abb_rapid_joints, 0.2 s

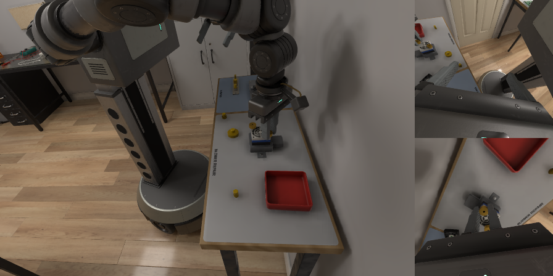R joints 109 13 -126 82 -61 22 1, 598 -169 66, 0 0 -100, -38 -92 0, 18. L joints 73 42 -50 137 -66 21 -93, 344 72 217, -22 -76 -61, -96 29 -2, 110. Torso joints 693. Base. Camera 693 -612 461, -41 63 -66, 89 43 -15
T_ROB_R: MoveAbsJ [108.7,13.0,-126.4,82.0,-60.6,22.4,1.4], vmax, fine, tool0;
T_ROB_R: g_MoveTo 18.4;
T_ROB_L: MoveAbsJ [73.3,41.5,-49.6,136.9,-65.7,21.4,-93.3], vmax, fine, tool0;
T_ROB_L: g_MoveTo 110.0;
Set_torso [693.0];
Set_base [0.0,0.0,0.0];

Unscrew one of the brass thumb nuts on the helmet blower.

T_ROB_R: MoveAbsJ [109.3,12.9,-126.9,82.6,-60.1,22.6,-27.3], vmax, fine, tool0;
T_ROB_R: g_MoveTo 0.0;
T_ROB_L: MoveAbsJ [73.3,41.6,-49.5,137.2,-65.6,21.3,-93.2], vmax, fine, tool0;
Set_base [0.2,0.0,0.0];
